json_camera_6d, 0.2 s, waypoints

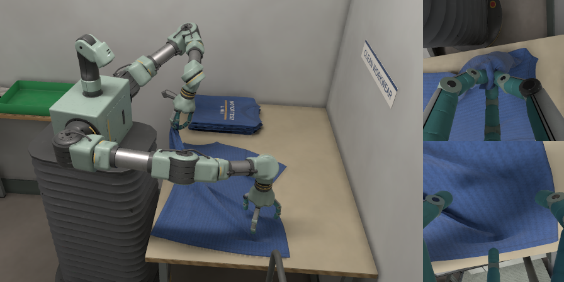R 168 275 1480, -4 81 59, 63 47 -61, 114, tips 0 -65 146, 57 33 146, -56 33 147. L -142 -66 1724, -31 76 57, -27 -64 72, 4, tips 0 6 147, 10 -8 147, -8 -7 147. Base. Camera 1936, 4 -81 -58
{"right": {"position": [0.168, 0.275, 1.480], "rotation": [0.773, -0.347, 0.532, 0.634, 0.474, -0.611], "gripper": 0.114, "thumb": [0.000, -0.065, 0.146], "index": [0.057, 0.033, 0.146], "middle": [-0.056, 0.033, 0.147]}, "left": {"position": [-0.142, -0.066, 1.724], "rotation": [-0.912, -0.068, -0.404, -0.270, -0.642, 0.717], "gripper": 0.004, "thumb": [0.000, 0.006, 0.147], "index": [0.010, -0.008, 0.147], "middle": [-0.008, -0.007, 0.147]}, "base": [0.000, 0.000, 0.000]}

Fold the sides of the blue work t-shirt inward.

{"right": {"position": [0.166, 0.273, 1.479], "rotation": [0.783, -0.337, 0.522, 0.620, 0.480, -0.620], "gripper": 0.111, "thumb": [0.000, -0.063, 0.146], "index": [0.054, 0.032, 0.146], "middle": [-0.054, 0.032, 0.147]}, "left": {"position": [-0.142, -0.066, 1.724], "rotation": [-0.912, -0.068, -0.404, -0.270, -0.643, 0.717], "gripper": 0.032, "thumb": [0.000, -0.023, 0.127], "index": [-0.021, 0.013, 0.119], "middle": [0.023, 0.013, 0.119]}, "base": [0.000, -0.001, 0.001]}
